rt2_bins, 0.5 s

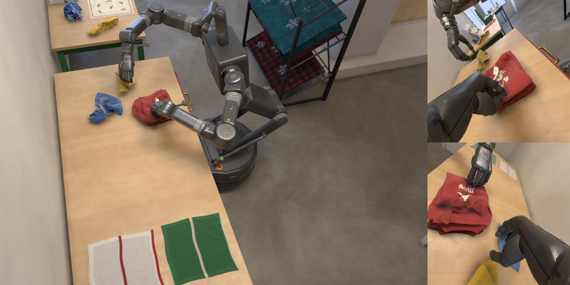R 547 -86 913, 0 0 -100, 35 94 0, 34, tips 15 22 124, 21 71 125, 4 71 125, -12 71 122, -28 73 109. L 440 179 853, 2 -11 -99, -17 98 -11, 0, tips 18 -51 120, 29 -56 125, 5 -54 124, -12 -51 121, -27 -53 110. Base. Camera 690 1542 2383, -24 -57 -78, -95 31 6

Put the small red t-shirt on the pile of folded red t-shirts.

0 145 140 117 138 160 135 166 128 128 128 128 128 128 128 128 128 128 128 128 128 128 128 128 128 125 128 128 128 255 128 128 128 128 128 128 128 128 128 128 128 128 128 128 128 128 128 128
